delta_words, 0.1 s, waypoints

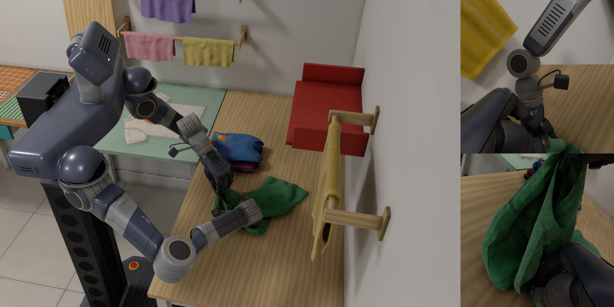R 42 1166 994, 0 100 5, 5 -5 100, 0, tips 16 41 125, 22 54 126, 4 52 125, -13 47 121, -28 49 109. L -39 1005 1001, 12 98 -12, -70 17 70, 0, tips 16 -35 125, 21 -50 125, 8 -49 127, -13 -47 122, -28 -49 109. Base. Camera 1982, 0 64 77, 100 0 0

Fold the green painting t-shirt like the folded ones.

R left 1 down 3 near 1 tipnear 1t504537480i498479490m501490495r500500500l500500500 L right 1t504463482i498519491m497512494r500500500l501500500 B500500500
